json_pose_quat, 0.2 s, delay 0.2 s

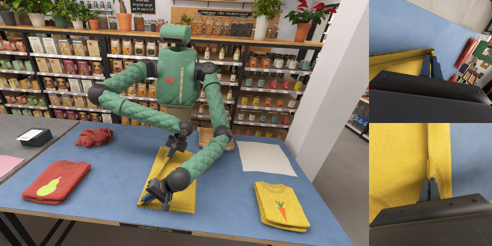R 689 49 49, 0 -38 -92, 0 -92 38, 3. L 979 -14 32, 0 -71 -70, 0 -70 71, 5. Base. Camera 1469 174 711, -87 -6 -49, -9 99 5
{"right": {"position": [0.689, 0.049, 0.049], "rotation": [0.196, 0.981, 0.000, -0.001], "gripper": 0.003}, "left": {"position": [0.979, -0.014, 0.032], "rotation": [0.386, 0.923, 0.000, 0.001], "gripper": 0.005}, "base": [0.000, 0.000, 0.000]}

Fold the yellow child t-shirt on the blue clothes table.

{"right": {"position": [0.687, 0.052, 0.032], "rotation": [0.212, 0.977, 0.000, 0.001], "gripper": 0.000}, "left": {"position": [0.978, -0.014, 0.027], "rotation": [0.419, 0.908, 0.000, 0.002], "gripper": 0.007}, "base": [0.000, 0.000, 0.001]}
